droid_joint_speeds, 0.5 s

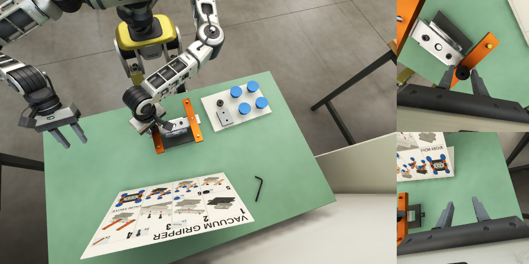R joints 62 72 -56 118 -117 73 42, 491 -318 187, 58 2 -82, 4 -100 0, 43. L joints 84 -5 -84 58 -98 93 91, 490 -72 125, 0 0 -100, 48 -88 0, 39. Torso joints 416. Base. Camera 758 -6 762, -30 13 -94, 30 95 4

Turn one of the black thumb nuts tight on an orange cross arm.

[0.01, 0.00, 0.00, 0.00, 0.01, 0.01, 0.00, 0.60, -0.03, -0.01, 0.06, 0.00, -0.06, 0.04, 0.64, 1.00, -0.003, 0.000, 0.000, 0.000]
